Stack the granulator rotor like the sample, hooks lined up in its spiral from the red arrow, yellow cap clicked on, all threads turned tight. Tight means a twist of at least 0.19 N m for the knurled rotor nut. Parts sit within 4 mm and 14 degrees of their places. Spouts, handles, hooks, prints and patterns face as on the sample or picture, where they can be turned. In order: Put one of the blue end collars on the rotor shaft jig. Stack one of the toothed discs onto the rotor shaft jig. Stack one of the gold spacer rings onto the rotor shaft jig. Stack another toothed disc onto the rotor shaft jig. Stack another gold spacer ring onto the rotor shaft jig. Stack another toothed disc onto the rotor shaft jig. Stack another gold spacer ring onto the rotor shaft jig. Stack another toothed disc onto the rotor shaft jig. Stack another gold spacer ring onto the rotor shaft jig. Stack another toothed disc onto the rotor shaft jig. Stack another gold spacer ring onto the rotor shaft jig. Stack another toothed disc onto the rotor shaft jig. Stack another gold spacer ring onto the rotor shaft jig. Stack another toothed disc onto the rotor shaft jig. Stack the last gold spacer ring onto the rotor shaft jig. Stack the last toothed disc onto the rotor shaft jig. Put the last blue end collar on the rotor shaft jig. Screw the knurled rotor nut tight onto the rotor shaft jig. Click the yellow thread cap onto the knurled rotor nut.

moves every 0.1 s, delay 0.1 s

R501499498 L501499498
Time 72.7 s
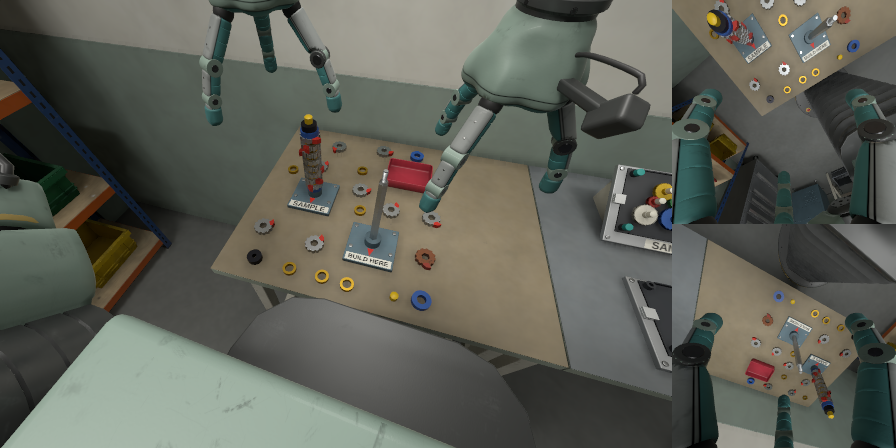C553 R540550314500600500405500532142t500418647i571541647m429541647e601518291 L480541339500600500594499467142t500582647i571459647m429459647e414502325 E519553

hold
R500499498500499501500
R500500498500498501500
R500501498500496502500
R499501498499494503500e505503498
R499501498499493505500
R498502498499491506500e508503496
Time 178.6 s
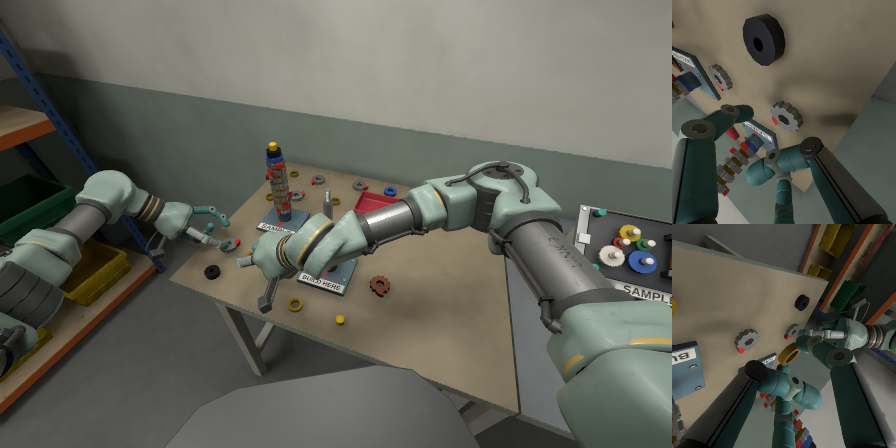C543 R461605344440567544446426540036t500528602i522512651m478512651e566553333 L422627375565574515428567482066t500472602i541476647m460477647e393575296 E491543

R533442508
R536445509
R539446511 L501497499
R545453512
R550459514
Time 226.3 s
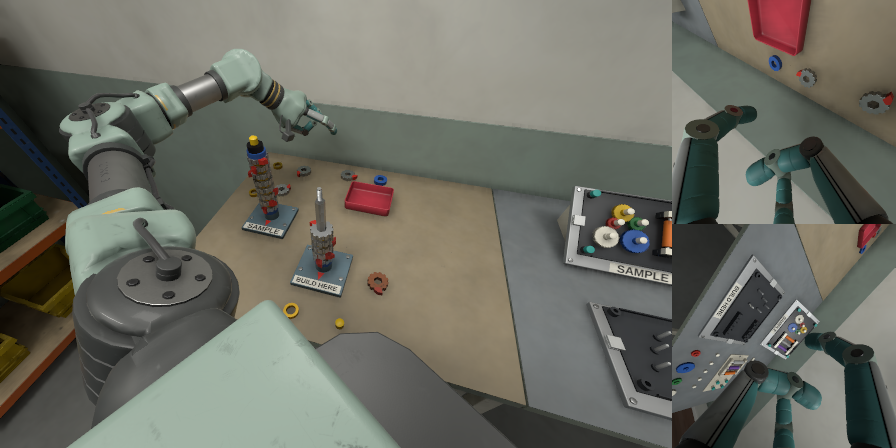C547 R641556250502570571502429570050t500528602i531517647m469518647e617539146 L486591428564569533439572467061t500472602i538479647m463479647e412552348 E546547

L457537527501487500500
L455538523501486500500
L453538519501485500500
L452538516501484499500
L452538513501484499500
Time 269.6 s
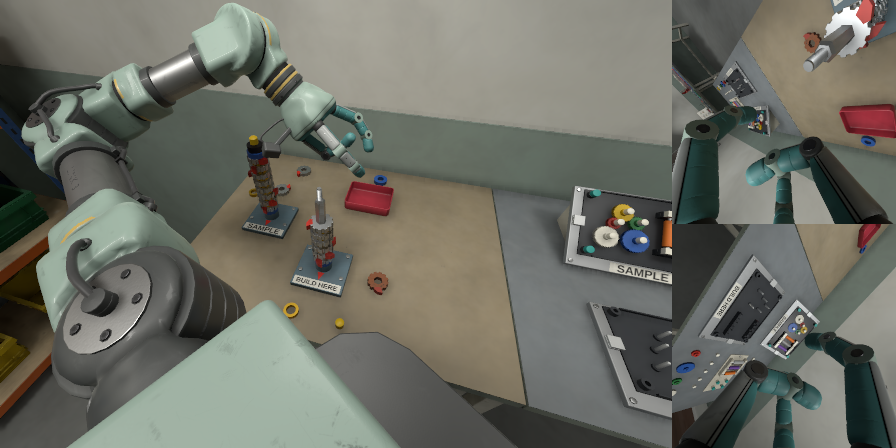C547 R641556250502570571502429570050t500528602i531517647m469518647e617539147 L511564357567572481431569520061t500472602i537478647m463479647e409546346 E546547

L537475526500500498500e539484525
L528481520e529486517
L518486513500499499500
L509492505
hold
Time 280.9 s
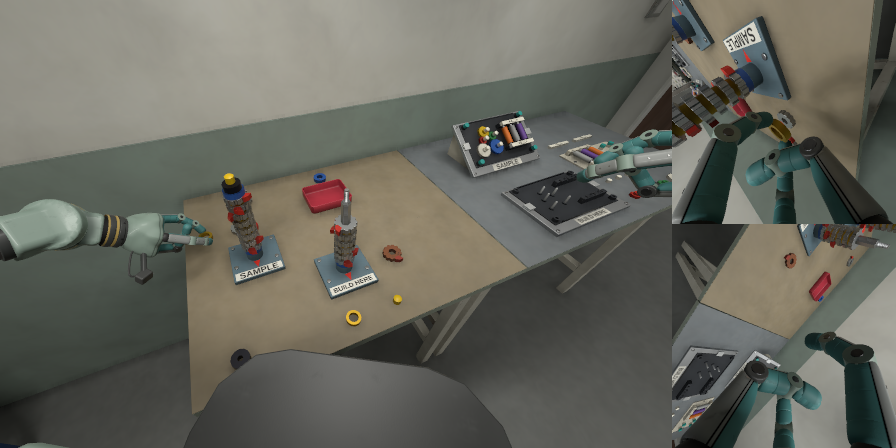C545 R598556335457570557457429556050t500528602i531517647m469518647e645540239 L422612354558567546447574459036t500472602i522489650m478490650e358553264 E507545

L528449469
L530450470499501499500
L533451473
L535452475
L540453479
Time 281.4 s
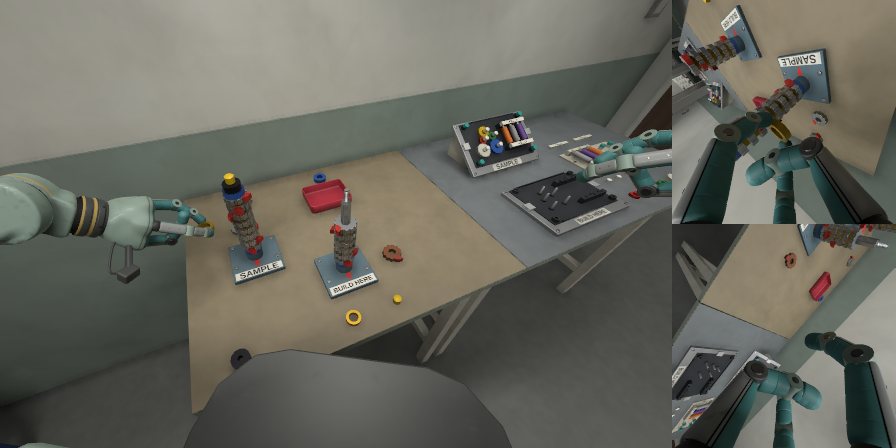C545 R598556335457570557457429556050t500528602i531517647m469518647e645540239 L435591342559567546447574459036t500472602i522489650m478490650e357550259 E507545

L544455483
L549459489e512489541
L552463495500500500500e517485552
L556469501e525478561
L558476505e532478565
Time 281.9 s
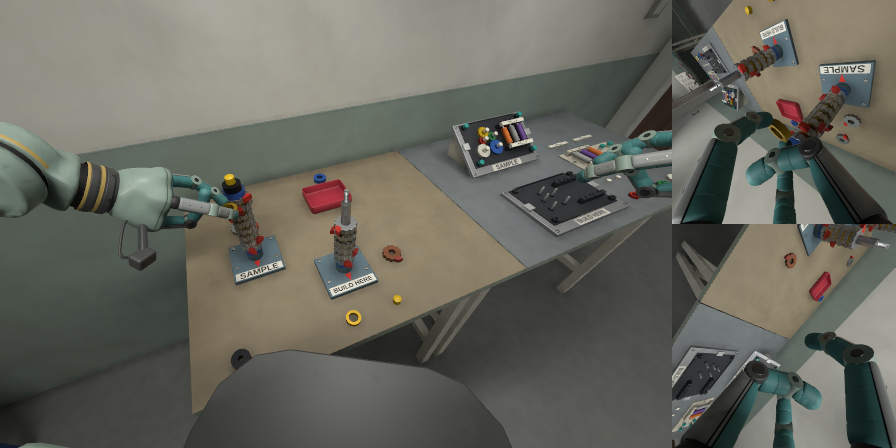C545 R598557335457570557457429556050t500528602i531517647m469518647e645540239 L455573337559567546447574459036t500472602i522489650m478490650e362545277 E507545

L560482509
L561487512
L561492514
L561496515
L557500514
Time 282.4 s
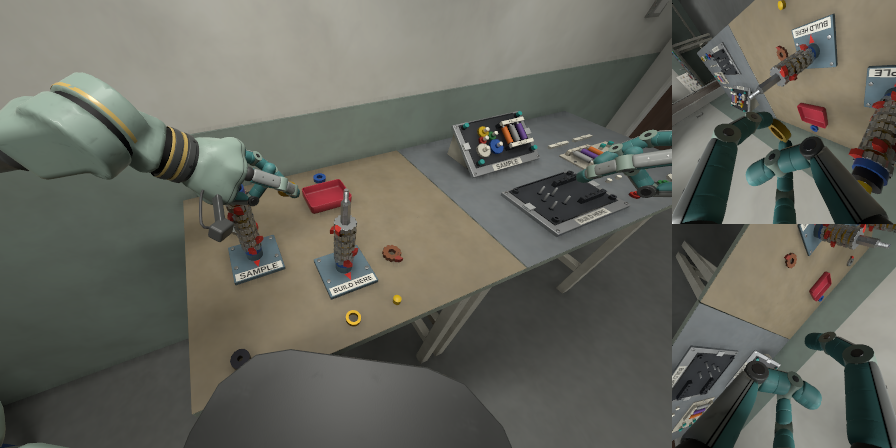C545 R598557335457570556457429556050t500528602i531517647m469518647e645540239 L482567342558567545447574459036t500472602i522489650m478490650e381536305 E507545

L552503512
L539504508
L526504505
L512503502
hold
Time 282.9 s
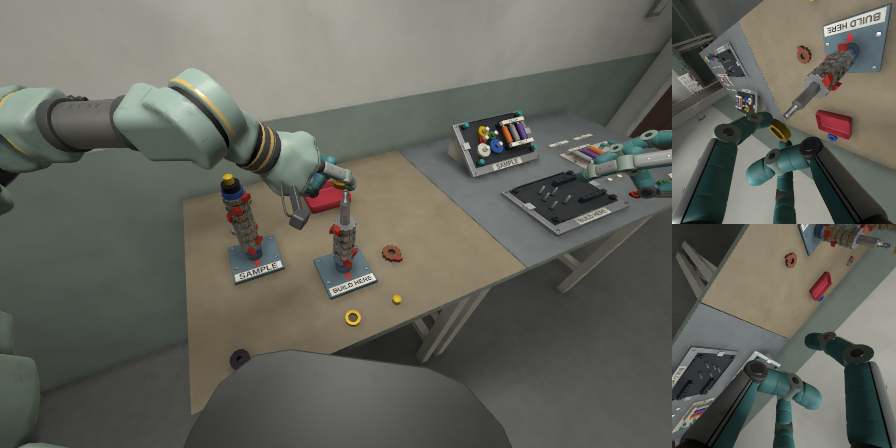C545 R598557334457570556457429556050t500528602i531517647m469518647e644540238 L501568346558567545447574459036t500472602i522489650m478490650e396534317 E507545

hold
hold
hold
hold
hold
hold
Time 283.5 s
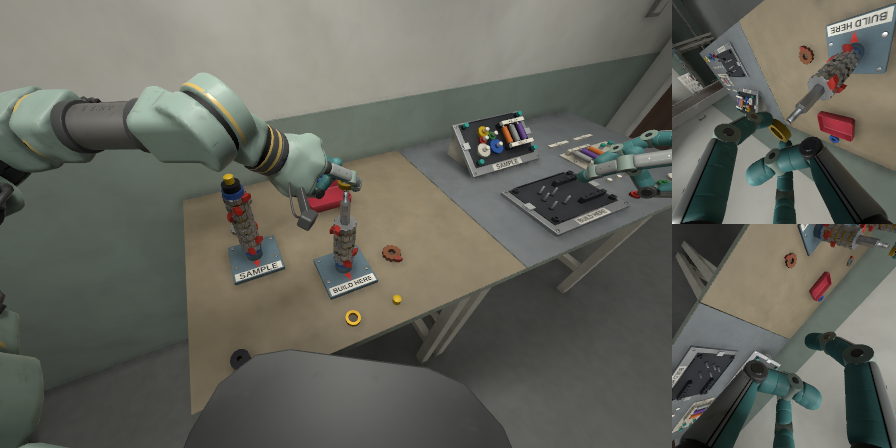C545 R598557334457570557457429556050t500528602i531517647m469518647e644540238 L501569347559567546447574459036t500472602i522489650m478490650e397535318 E507545

L497498499
hold
hold
hold
hold
hold
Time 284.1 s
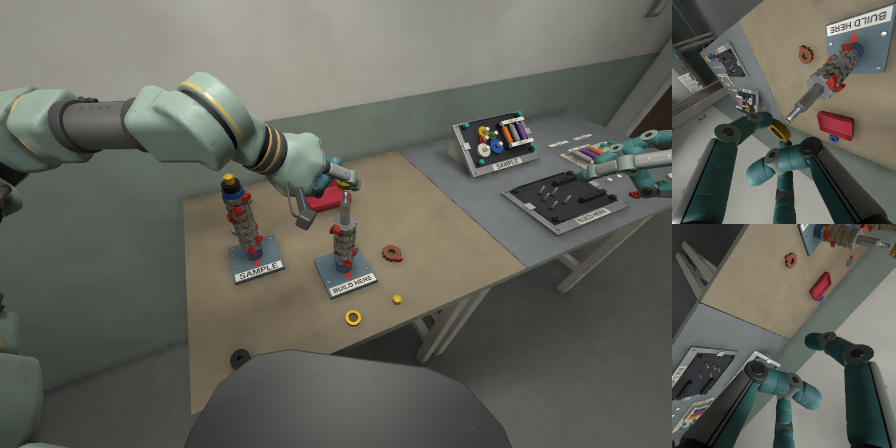C545 R598557334457570557457429556050t500528602i531517647m469518647e644540238 L501569347559567546447574459036t500472602i522489650m478490650e396535317 E507545

L499502498501500499500
L499506498502500499500
L499513498502500499500
L499518498
L499522499
L499525499
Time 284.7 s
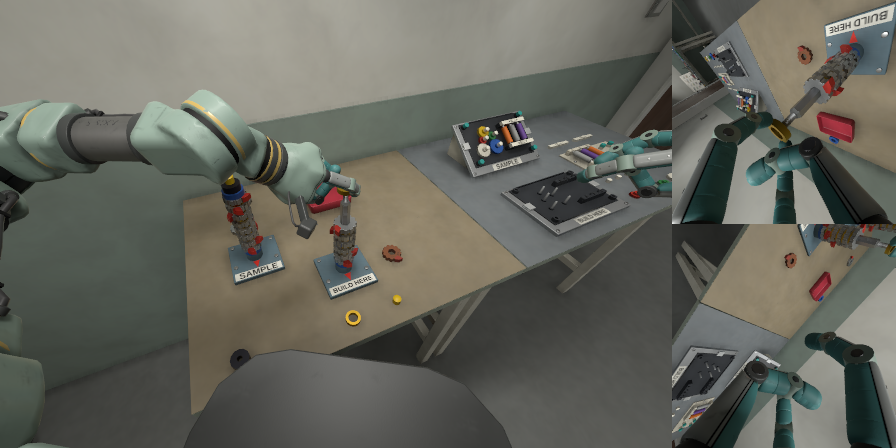C545 R598557334457570557457429556050t500528602i531517647m469518647e644540239 L501573347559566547448575460036t500472602i522489650m478490650e396540318 E507545

L499528499
L499530498
L499530498
L499528498
L499522499
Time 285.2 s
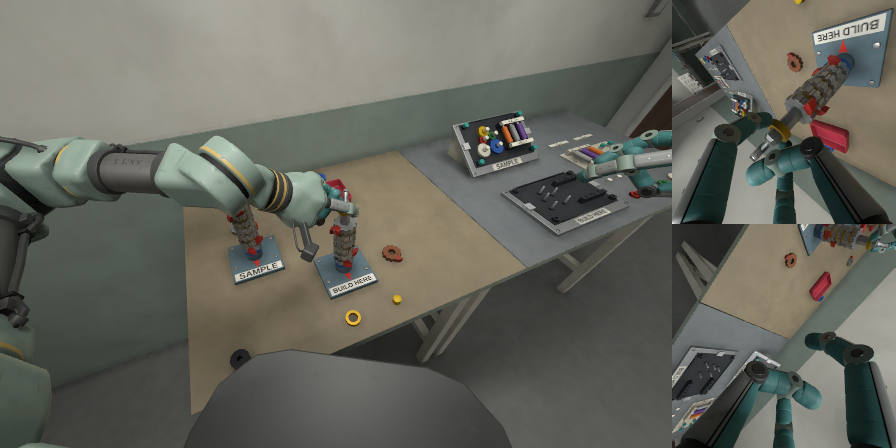C545 R598557334457570556457429556050t500528602i531517647m469518647e644540238 L501587346559566547448575460036t500472602i521488650m478489650e396550319 E507545

L499515499
L499508499
hold
hold
hold
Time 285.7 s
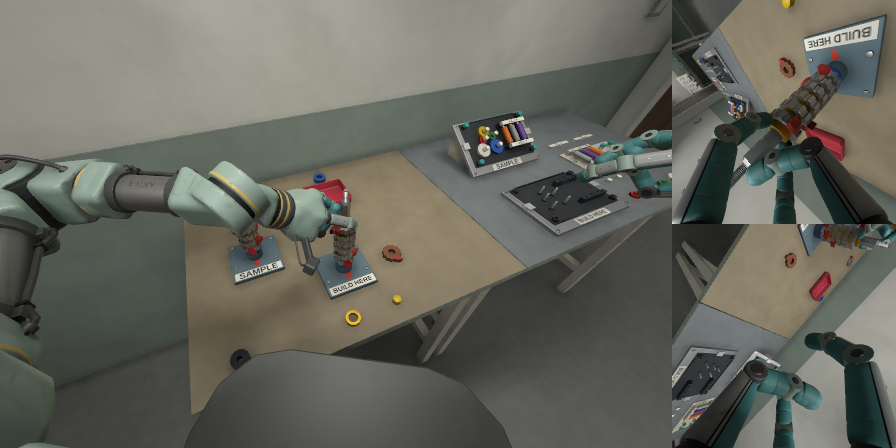C545 R598557334457570557457429556050t500528602i531517647m469518647e644540238 L501592346559566547448576460036t500472602i521488650m478489650e396554318 E507545

hold
Li504497500m496497500
Li505497501m495497501
Li505497501m495497501
Li503498499m497498499
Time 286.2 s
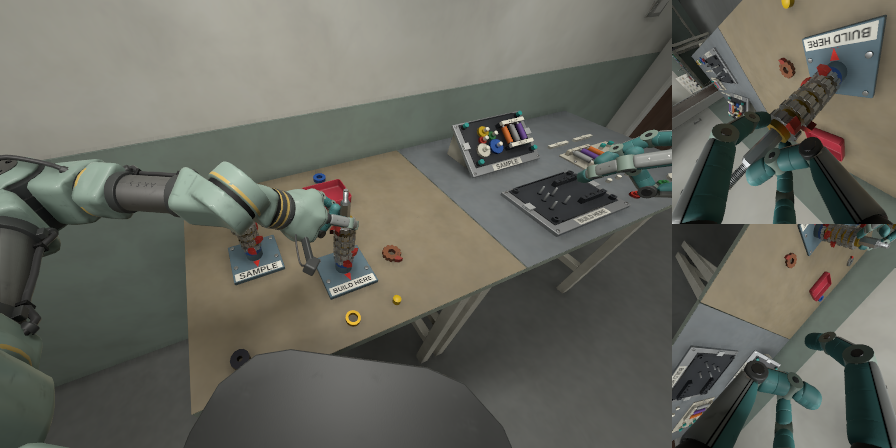C545 R598557334457570557457429556050t500528602i531517647m469518647e644540238 L501592346559566547448575460041t500472602i525486651m474487651e396554319 E507545

Li503498499m497497499
Li503498499
Li503498499m498497499
Li503498499m497498499
Li503498499m497498499
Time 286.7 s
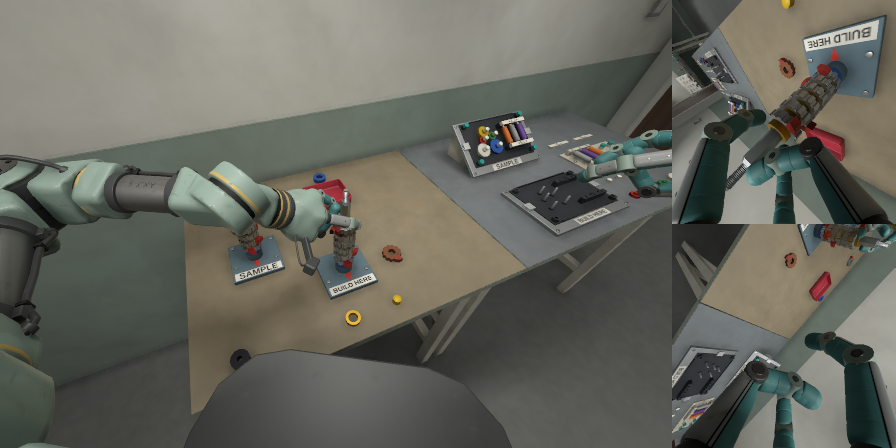C545 R598557334457570557457429556050t500528602i531517647m469518647e644540238 L501592346559566547448575460047t500472602i529484649m471484649e396554319 E507545

Li503498499m497498499
Li503498499m497498499
Li503498499m497498499
Li503498499m497498499
L498498498i503498499m496498499
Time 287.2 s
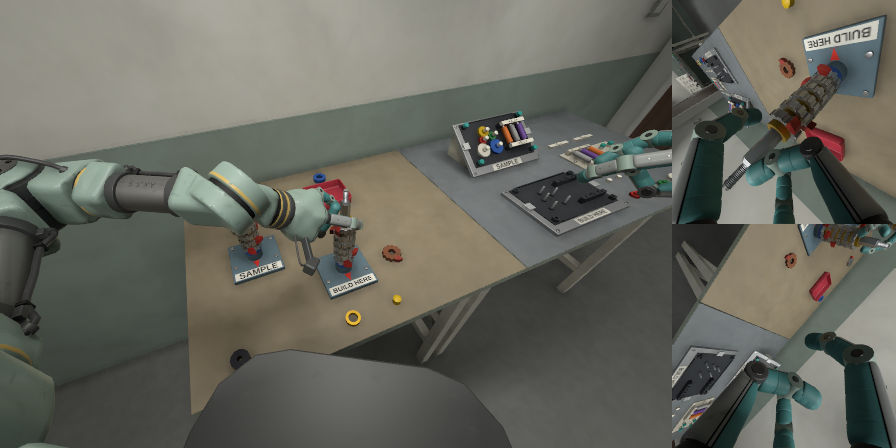C545 R598557334457570557457429556050t500528602i531517647m469518647e644540238 L501592346559566547448575460054t500472602i533481648m467481648e396554319 E507545

L495494496i504498499m496498499
L490489493i505497500m495497500
L480479490i505497500m496497500
L470471489500499500500
L460465499500498500500
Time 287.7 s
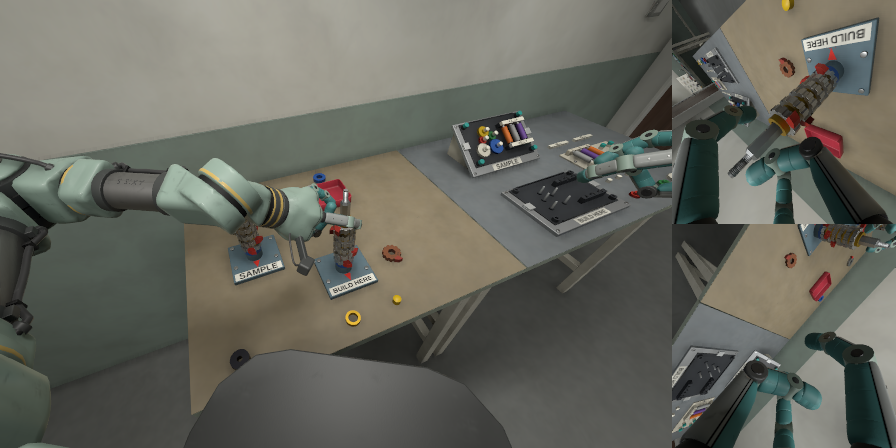C545 R598557334457570556457429556050t500528602i531517647m469518647e644540238 L497588344559566547448576460064t500472602i539477647m461477647e390549314 E507545

L453463511500496501500
L449465522499496501500
L447467526499496501500
L447472529499496501500
L446475531499496501500
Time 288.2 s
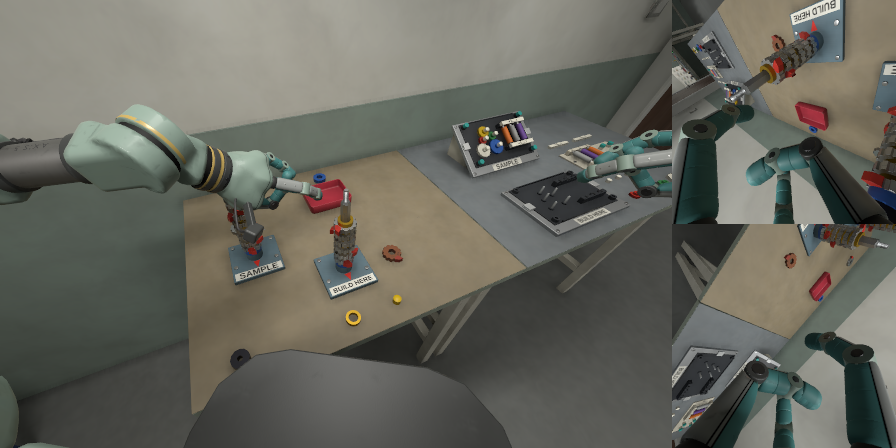C545 R598557334457570557457429556050t500528602i531517647m469518647e645540239 L476573351556567549449574457065t500472602i540477647m460477647e376542299 E507545

L446481534499495501500
L445487535499495501500
L447496537499495501500
L448505538499495501500e494503491
L452517539499495502500
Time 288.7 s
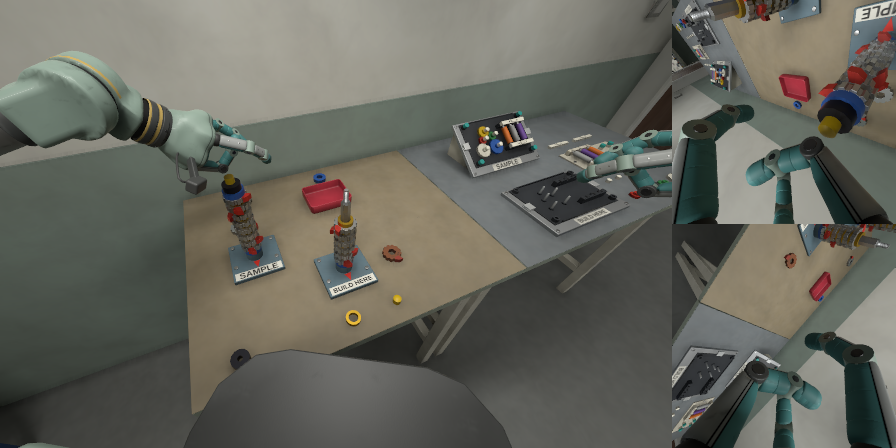C545 R598557335457570557457429556050t500528602i531517647m469518647e645540239 L453567367552568552451573452065t500472602i540477647m460477647e370543291 E507545

L456527539499495502500
L463536538499495502500
L469543537499495501500
L475549534499494501500
L479552533499494501500
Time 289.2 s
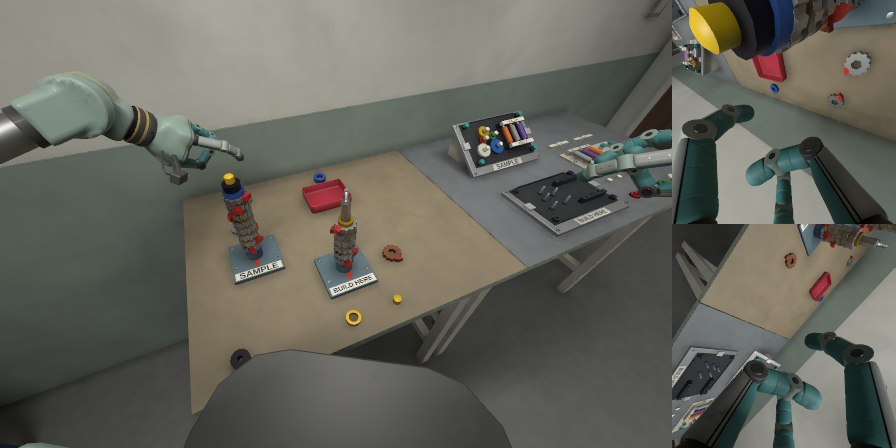C545 R598556334457570557457429556050t500528602i531517647m469518647e645540239 L435582384547571553453571447065t500472602i540477647m460477647e371548293 E507545

L483554531498494502500
L486555530498494502500
L490557529499494501500
L492557528499494501500
L494555526499495501500e524523524
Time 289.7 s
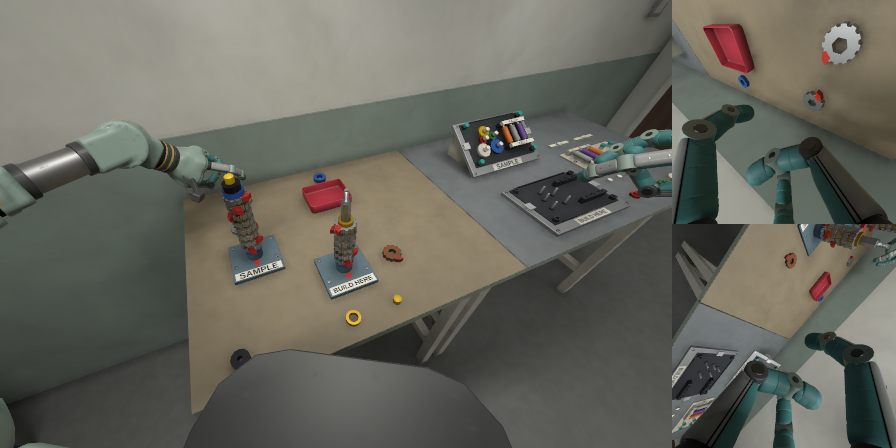C545 R598556334457570557457429556050t500528602i531517647m469518647e645540238 L428607398541573555457568441065t500472602i540477647m460477647e378558302 E507545

L495550523499495501500
L497538516499496501500
L498526509
L499512504500498501500
hold
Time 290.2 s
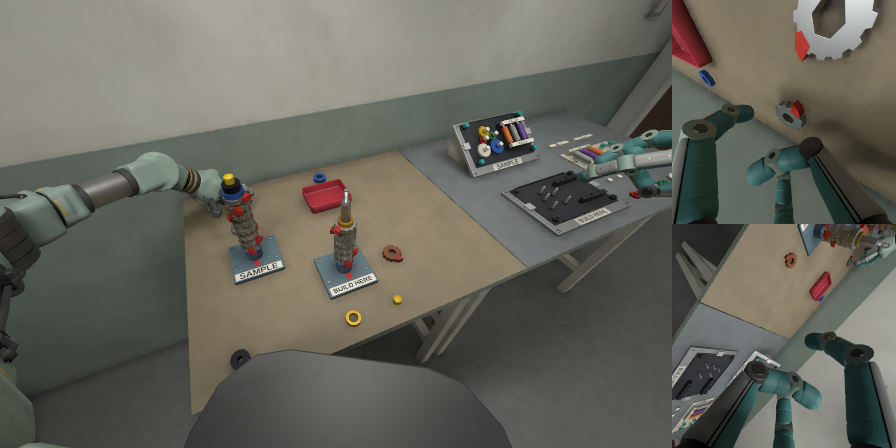C545 R598557334457570556457429556050t500528602i531517647m469518647e645540238 L426626406537575556460567437065t500472602i540477647m460477647e385565307 E507545

hold
hold
hold
hold
L501498499
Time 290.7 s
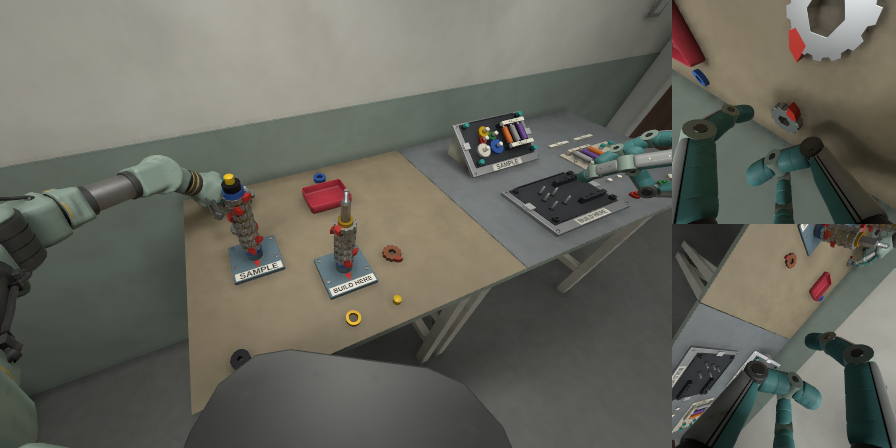C545 R598557334457570557457429556050t500528602i531517647m469518647e645540238 L426626407536575556460567437065t500472602i540477647m460477647e385565308 E507545

hold
hold
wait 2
L500503498
L500507498
L499513498
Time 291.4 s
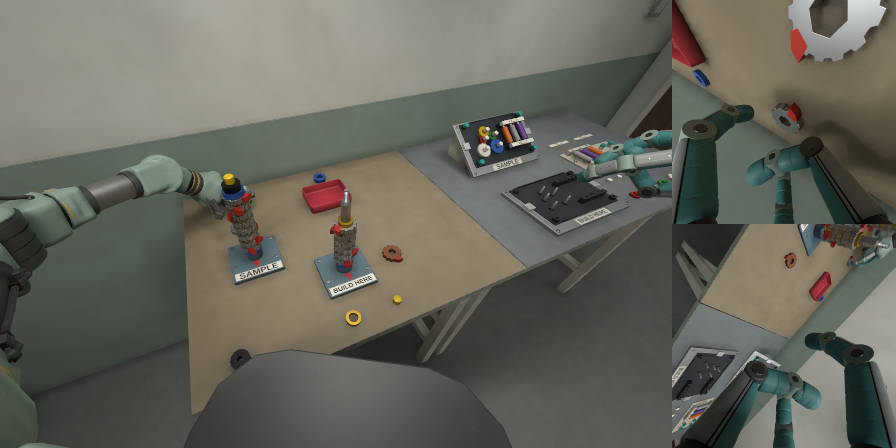C545 R598557334457570557457429556050t500528602i531517647m469518647e645540238 L427627407536575556460567437065t500472602i540477647m460477647e385566308 E507545

L499516498
L499515498
L500511499
hold
L500501499
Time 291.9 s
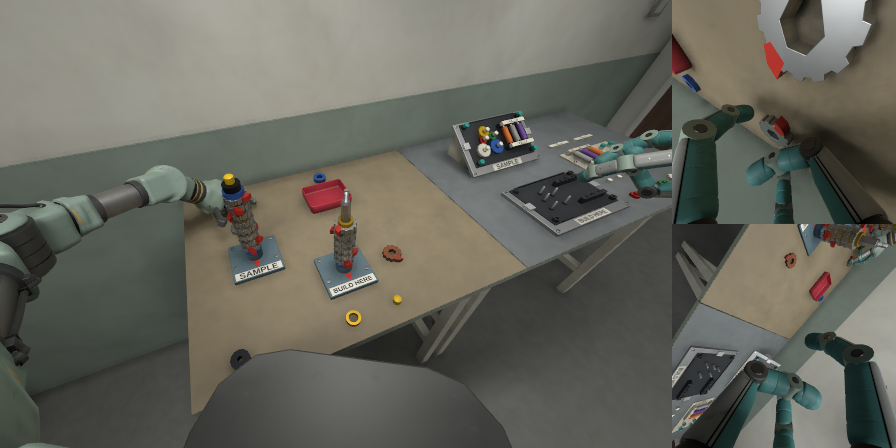C545 R598557334457570556457429556050t500528602i531517647m469518647e645540238 L427633406536575556460566437065t500472602i540477647m460477647e386569308 E507545

hold
hold
Li491505500m509505500
Li495503502m505503502
Li495503502m505503502
Li495503502m505503502
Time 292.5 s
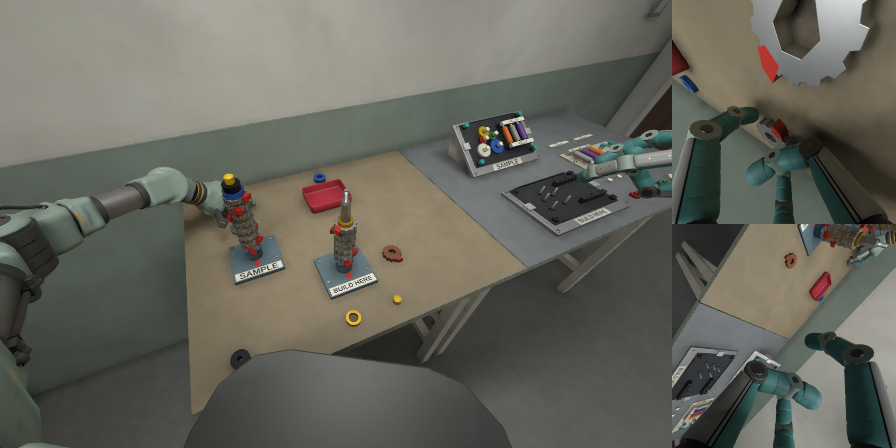C545 R598557334457570557457429556050t500528602i531517647m469518647e645540238 L426634406536575556460567437057t500472602i535480649m465480649e386569308 E507545

Li493504501m507504501
Li492505500m508505500
Li491505500m509505500
Li491505499m509506499
Li490505499m509505499
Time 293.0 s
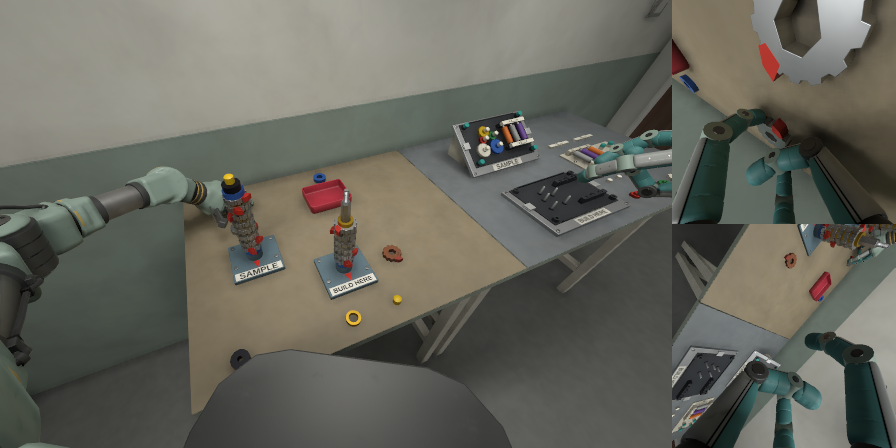C545 R598557334457570557457429556050t500528602i531517647m469518647e645540238 L426633407536574556460567437047t500472602i528485650m470484651e386569308 E507545

Li489504498
Li490504498
Lm510503498
L499501498500500500500i491503498
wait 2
R494502499500499500500 L499496498
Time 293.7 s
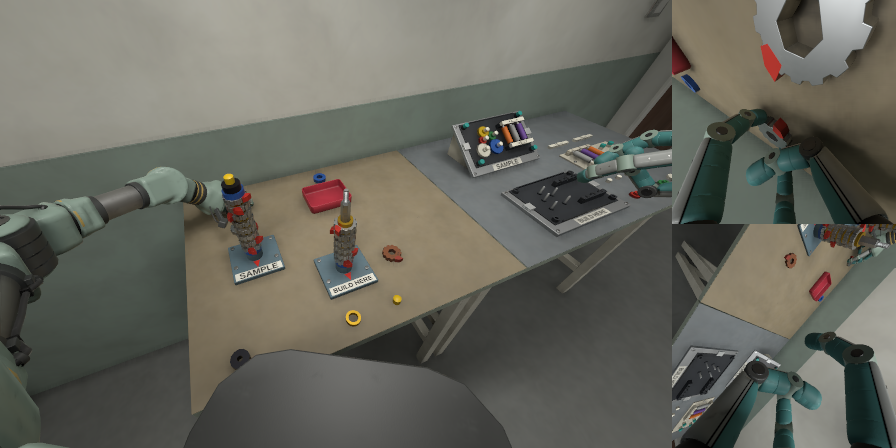C545 R598557334457570557457429556050t500528602i531517647m469518647e645540238 L426633407536574557460567437047t500472602i528485651m470484651e386569308 E507545

R487507499500498500500 L500491499
R476516501501497500500 L501483500500499500500
R466523502501495500500 L505475502
R458531502501494501500 L512465504501496499500
R453535501501494501500 L521456507501495499500
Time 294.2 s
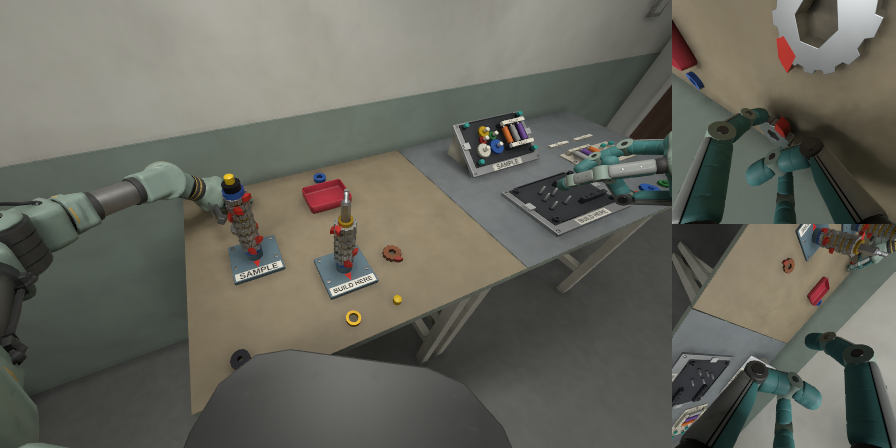C545 R589563335455570555455429554050t500528602i531517647m469518647e644541241 L427628407535574557461567437046t500472602i528487651m470486651e385565308 E507545

R452538500501494501500 L530449507501493499500
R451538499501494501500 L537446505501493500500e511470513
R451538498500493501500 L540446499501493500500e511469512
R451538496500493501500 L542447493501493499500e513470513
R451537495501494501500e491507534 L543451486501493499500
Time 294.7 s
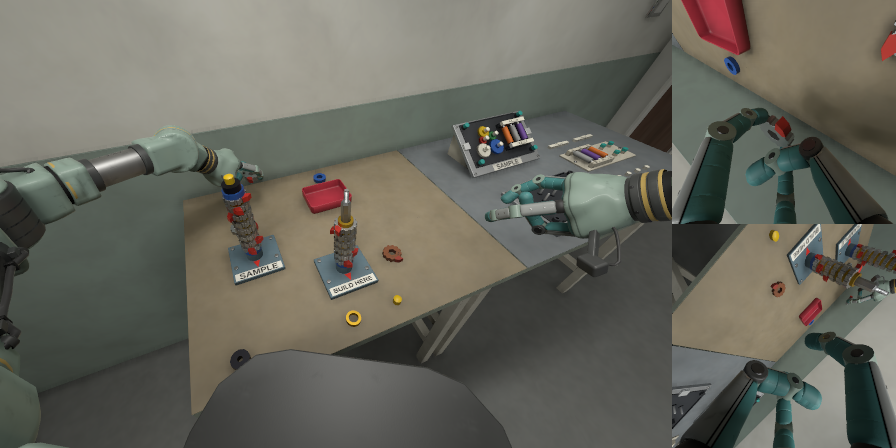C545 R568580335449569551451428549050t500528602i531517647m469518647e642543252 L441606409530573561468568434046t500472602i528487651m470486651e389553313 E507545

R451538492501494501500e488507536 L544454480501493499500
R450536490501494501500e488510537 L545457473501494499500
R451538488501494500500 L544461467501494499500
R451537487501495501500 L543464462501494499500
R452537485501495501500 L542468459501493499500
